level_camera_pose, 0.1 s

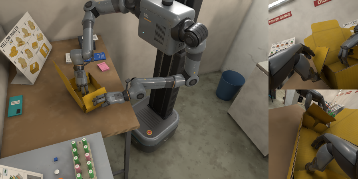R -262 925 864, 1 100 -1, 22 -1 -97, 63, tips 16 5 123, 27 84 125, 6 84 124, -13 41 66. L -145 866 721, -71 70 6, 62 59 51, 66, tips 16 -6 124, 27 -88 125, 6 -88 125, -13 -41 67. Base. Camera 1743, 4 72 69, 100 -5 0
R435731466501600499522499403063t500500500i500500500m500500500r500500500 L464716430429570506562559551066t500500500i500500500m500500500r500500500 B500500500

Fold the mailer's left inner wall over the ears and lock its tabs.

R435735467502600498523498403058t501505501m500500501 L461716433432573502567562540066t501500500
